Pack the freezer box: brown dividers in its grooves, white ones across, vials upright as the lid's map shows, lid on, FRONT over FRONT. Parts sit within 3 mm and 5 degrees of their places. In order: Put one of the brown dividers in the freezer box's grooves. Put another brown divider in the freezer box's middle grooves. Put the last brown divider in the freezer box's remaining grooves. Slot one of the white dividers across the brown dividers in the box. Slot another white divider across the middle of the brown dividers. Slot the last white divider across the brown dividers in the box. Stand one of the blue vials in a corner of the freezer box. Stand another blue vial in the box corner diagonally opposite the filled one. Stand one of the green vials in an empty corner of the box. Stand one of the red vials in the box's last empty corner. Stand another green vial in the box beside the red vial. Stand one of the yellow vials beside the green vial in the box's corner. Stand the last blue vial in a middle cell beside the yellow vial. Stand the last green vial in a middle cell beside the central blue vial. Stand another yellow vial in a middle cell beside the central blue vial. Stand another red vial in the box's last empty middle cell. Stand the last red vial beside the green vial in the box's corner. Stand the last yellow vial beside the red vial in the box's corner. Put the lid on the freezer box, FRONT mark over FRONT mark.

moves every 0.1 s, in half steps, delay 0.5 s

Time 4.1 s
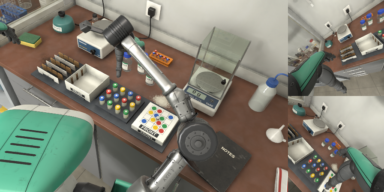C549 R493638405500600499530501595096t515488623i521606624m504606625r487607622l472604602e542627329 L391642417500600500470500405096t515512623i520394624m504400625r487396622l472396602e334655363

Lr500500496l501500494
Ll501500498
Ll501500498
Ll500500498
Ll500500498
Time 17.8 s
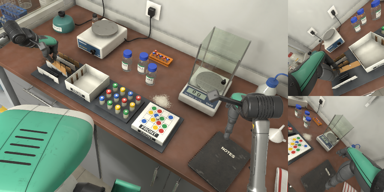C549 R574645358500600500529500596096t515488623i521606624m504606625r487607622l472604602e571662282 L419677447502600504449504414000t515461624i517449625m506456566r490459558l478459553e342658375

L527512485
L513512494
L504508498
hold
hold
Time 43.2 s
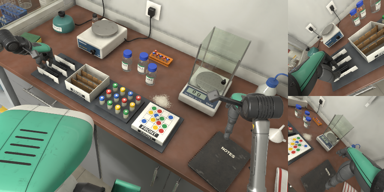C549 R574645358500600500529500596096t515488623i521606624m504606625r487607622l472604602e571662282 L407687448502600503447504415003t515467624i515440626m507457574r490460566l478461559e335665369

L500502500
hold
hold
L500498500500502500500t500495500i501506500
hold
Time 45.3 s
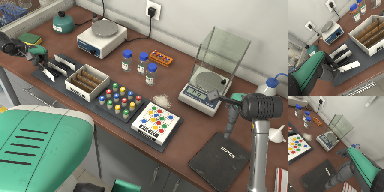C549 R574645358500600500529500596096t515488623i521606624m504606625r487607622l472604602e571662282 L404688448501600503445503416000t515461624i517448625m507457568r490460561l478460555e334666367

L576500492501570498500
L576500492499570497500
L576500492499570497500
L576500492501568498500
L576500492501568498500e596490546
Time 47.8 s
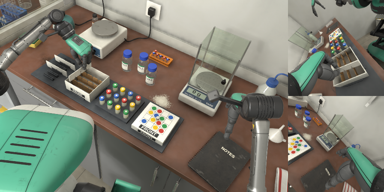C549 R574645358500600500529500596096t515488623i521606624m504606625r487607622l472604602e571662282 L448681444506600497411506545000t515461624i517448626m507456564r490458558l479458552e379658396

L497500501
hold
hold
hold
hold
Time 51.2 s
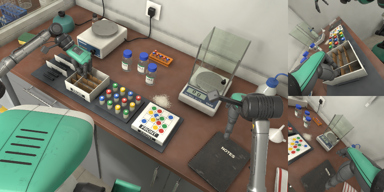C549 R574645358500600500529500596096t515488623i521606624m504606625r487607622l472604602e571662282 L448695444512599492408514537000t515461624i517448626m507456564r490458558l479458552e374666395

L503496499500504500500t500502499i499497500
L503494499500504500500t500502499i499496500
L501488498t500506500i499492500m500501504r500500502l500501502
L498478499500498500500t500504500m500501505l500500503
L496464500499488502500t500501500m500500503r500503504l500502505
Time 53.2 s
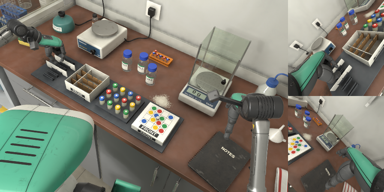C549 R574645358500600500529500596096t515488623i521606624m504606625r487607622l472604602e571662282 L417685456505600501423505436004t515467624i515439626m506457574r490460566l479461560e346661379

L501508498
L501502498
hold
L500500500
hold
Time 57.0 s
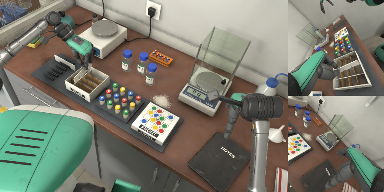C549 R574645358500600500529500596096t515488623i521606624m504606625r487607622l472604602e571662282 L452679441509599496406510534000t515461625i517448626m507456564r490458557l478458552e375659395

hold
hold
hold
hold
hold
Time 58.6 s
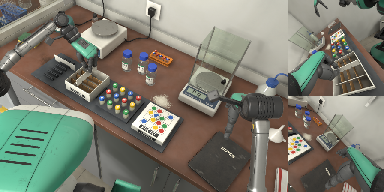C549 R574645358500600500529500596096t515488623i521606624m504606625r487607622l472604602e571662282 L455682440507600494409509541000t515461625i517448626m507456564r490458557l478458552e380659396

L498516499
L500518500
L500520500
L500522500e492500498
L500522500t502491497e494502499
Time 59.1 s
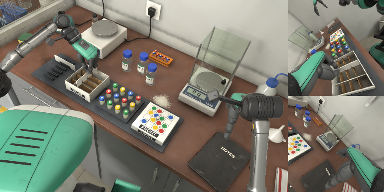C549 R574645358500600500529500596096t515488623i521606624m504606625r487607622l472604602e571662282 L455683440506600493409508541000t515461625i517448626m507456564r490458557l478458552e380660396

L501520498
L500520500
L500520500
L498516499
L498510499
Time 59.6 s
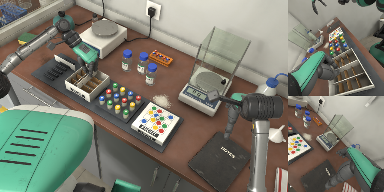C549 R574645358500600500529500596096t515488623i521606624m504606625r487607622l472604602e571662282 L455689440506600493409508541000t515461625i517448626m507456564r490458557l478458552e379662396

hold
hold
hold
L500498500500502500500t501496499i500504499
Lt500499500i500499500
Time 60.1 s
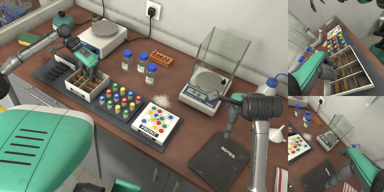C549 R574645358500600500529500596096t515488623i521606624m504606625r487607622l472604602e571662282 L455694440506600493409508541000t515461625i517448626m507456564r490458557l478458552e377664396

L501500498500504500500t500501500
L501500498500504500500t500501499i500498500
L500498500500504500500t500502499i499497500
L500494500500504500500t500502500i499495501
L498486499t501506500i498485501m500501504r500501502l500501501
L498478499500500500500t501504500i498483500m500500506r500501504l501502505
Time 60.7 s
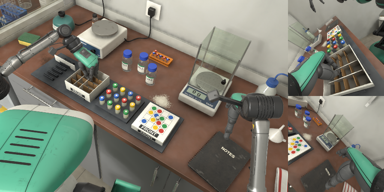C549 R574645358500600500529500596096t515488623i521606624m504606625r487607622l472604602e571662282 L455694440506600493410508542000t515462625i517448626m507456564r490458557l478458552e378664396

L496464502500492500500t500502500i499493499m500501507l500501504
L491454508499482502500t500499500i500501499m500500502
L470458524501462503500m500500502r500500502l500500502
L450474539501444503500m500500502e438480479
L437488547502434501500r500500502
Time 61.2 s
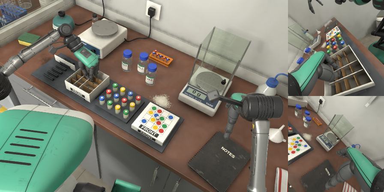C549 R574645358500600500529500596096t515488623i521606624m504606625r487607622l472604602e571662282 L455693440506600493411508545001t515466625i516445627m507456565r490458558l478459552e379664397

L435494550501432503500i500501500m499500502r500500502l500500502
L436498551501434503500r500500502
L437500549501434503500m500500501r500500502
L437500549502434504500l501501501
L437500549502434504500r500501501e464488479
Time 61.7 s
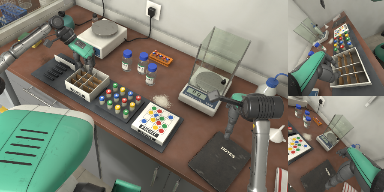C549 R574645358500600500529500596096t515488623i521606624m504606625r487607622l472604602e571662282 L448684446506600495401507515004t515467624i515439625m507457572r490459563l478460557e369659393

L439502550502434504500e471488479
L440508549502434504500e476492482
L449526540501438503500e480498486
L462542531501444503500e485498489
L478544518501466503500
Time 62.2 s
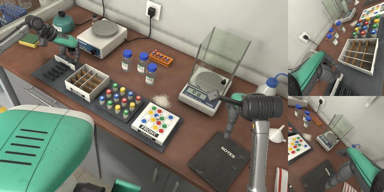C549 R574645358500600500529500596096t515488623i521606624m504606625r487607622l472604602e571662282 L431684459505600499410504457004t515467625i516440625m506457574r490459565l479461559e357658387

L492536507
L497528501
L500516500500500500500
L500508500
hold
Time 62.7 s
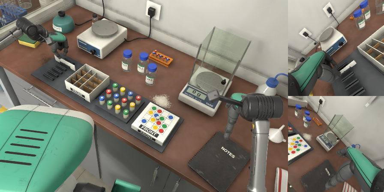C549 R574645358500600500529500596096t515488623i521606624m504606625r487607622l472604602e571662282 L418690470502600502445503417004t515467625i516440625m506457574r490460566l479461560e352657383

hold
hold
hold
Lt500495500i501505500
L499500497500504500500
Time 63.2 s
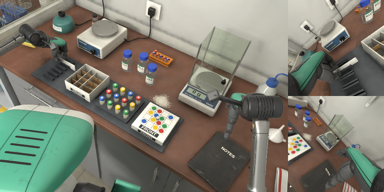C549 R574645358500600500529500596096t515488623i521606624m504606625r487607622l472604602e571662282 L418695470502600502446503416004t515467625i516440625m506457574r490460566l479461560e352659383

Lt500495500i501505500
L500500500500504500500t500495500i500505500
Lt500495500i500505500
L501498498500498500500t500498499i500503499
L499500497500496500500t500495498i501506498m500500499r500500499l500500499
L498498499500496500500t501492497i501507497m500500497r500500497l501500497
L500492500i501504498
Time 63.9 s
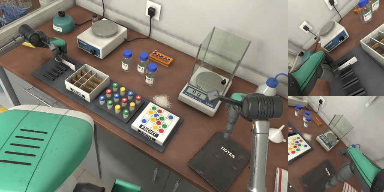C549 R574645358500600500529500596096t515488623i521606624m504606625r487607622l472604602e571662282 L418695470502600502444503417000t515461625i516445626m506457574r490460566l479461560e352659383

L500482500i501504498m500500497r500500497l501500497
L498462499i501503498m500500497r500500497l500500497
L502444497500502500500m500500497r500500497
L513430489501512498500
L526430478501526498500i500503498m500500497r500499498l500499498
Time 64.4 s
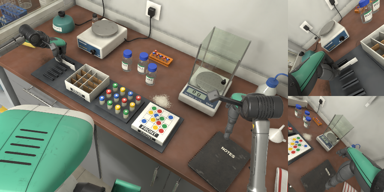C549 R574645358500600500529500596096t515488623i521606624m504606625r487607622l472604602e571662282 L418695470502600502446503416000t515462625i517449625m506457572r490460564l479461558e351659383

L545452461501546498500e517484507
L561478450501560498500
L570494446499566497500m500499498r499499499l500499499
L571498444500568496500
L571500444500568496500
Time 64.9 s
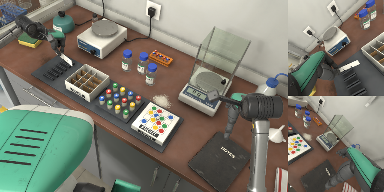C549 R574645358500600500529500596096t515488623i521606624m504606625r487607622l472604602e571662282 L420681468502600503439504421000t515462625i517449625m507457567r490460560l479461554e354655384

L571500444500568496500r500499499l500499500
L571500444499568497500e549504523
L571500444499568497500e558500524
L571500444500566496500e564500525
L567502446500564496500
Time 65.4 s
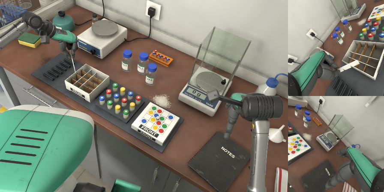C549 R574645358500600500529500596096t515488623i521606624m504606625r487607622l472604602e571662282 L438678454506600501406506467000t515462625i517449625m507456564r490459558l478459552e360656388

L553506459499550497500
L537508471499534497500
L521510484500518500500
L509508492500506500500
L502506497
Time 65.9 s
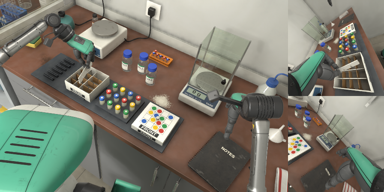C549 R574645358500600500529500596096t515488623i521606624m504606625r487607622l472604602e571662282 L455678441508600498402509520000t515462625i517449625m507456564r490458557l478459552e371657393

L498504499
hold
L500500500
hold
hold
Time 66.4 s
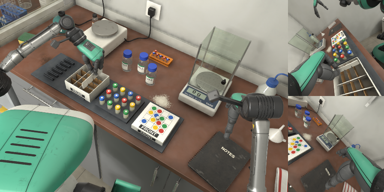C549 R574645358500600500529500596096t515488623i521606624m504606625r487607622l472604602e571662282 L462681435508600496409509541000t515462625i517449625m507456564r490458557l478459552e381659396

Lt502491497i500502499
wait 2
L500500500501500503500
L500502500501502507500
L503502499502502508500
L503502499502502508500
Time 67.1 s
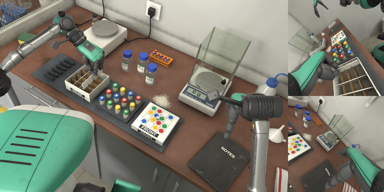C549 R574645358500600500529500596096t515488623i521606624m504606625r487607622l472604602e571662282 L462681435508600496409510541000t515461625i517449625m507456564r490458557l478459552e381659396

L503502499
L500502500501500503500
L500504500
L498508499
L501510498
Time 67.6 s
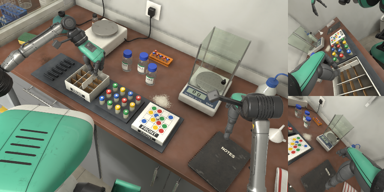C549 R574645358500600500529500596096t515488623i521606624m504606625r487607622l472604602e571662282 L462682436503600497409505542000t515461625i517449625m507456564r490458557l478459552e383658396

L500512500
L500516500
L498518499
L498520499e495504501
L500522500e492500498
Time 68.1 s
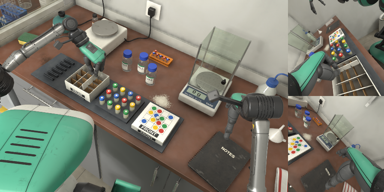C549 R574645358500600500529500596096t515488623i521606624m504606625r487607622l472604602e571662282 L462683436502600497409503542000t515461625i517449625m507456564r490458557l478459552e383658396

L500522500e494504499
L500520500
L500520500
L500522500
L500516500
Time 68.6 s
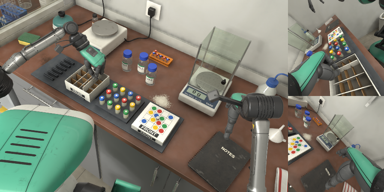C549 R574645358500600500529500596096t515488623i521606624m504606625r487607622l472604602e571662282 L462688436502600497409503542000t515461625i517449625m507456564r490458557l478459552e382660396

L500508500
L498504499
hold
L500500500
hold
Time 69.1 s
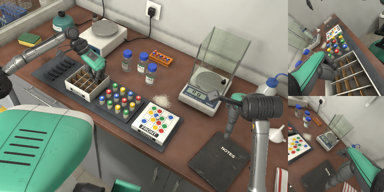C549 R574645358500600500529500596096t515488623i521606624m504606625r487607622l472604602e571662282 L462693436502600497409503542000t515461625i517449625m507456564r490458557l478459552e381662396

Lt502493498i500502499
L498498499500502500500t501498499i500501500
Lt500501500i500499500
L500500500500504500500t500501500i500498501
L500500500500504500500t500501500i500498501
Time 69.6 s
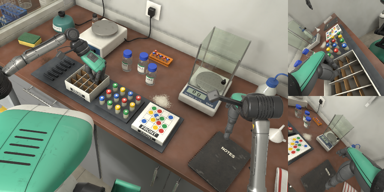C549 R574645358500600500529500596096t515488623i521606624m504606625r487607622l472604602e571662282 L462694436502600497409503542000t515461625i517449625m507456564r490458557l478459552e380663396

L497496501500504500500t500502500i499497501
L497492501500504500500t500505500i499493501m500500502r500500501l500501501
L500486500t500510500i498488500m500501505r500500503l501502503
L501480498500498500500t500510500i498485500m500501507r500501504l500501503
L503468490500478500500t500506499i499491498m500500506r500500504
L506458481502458501500t500501500i500496499m500500504r500500503l500500502
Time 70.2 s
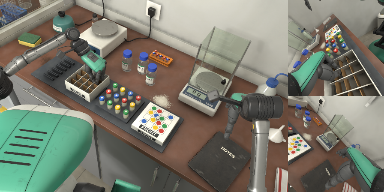C549 R574645358500600500529500596096t515488623i521606624m504606625r487607622l472604602e571662282 L462694436502600497411503545000t515464625i517447626m507456564r490458557l478459552e381663397

L514462460501440503500t500499500r500500502e440468480
L521474438501432503500m500500502r500500502l500500502e435462472
L527490428501426503500t500499500r500500502e442462469
L531492426503426502500l501500502e459450467
L528508426502426501500r500501501l501500501
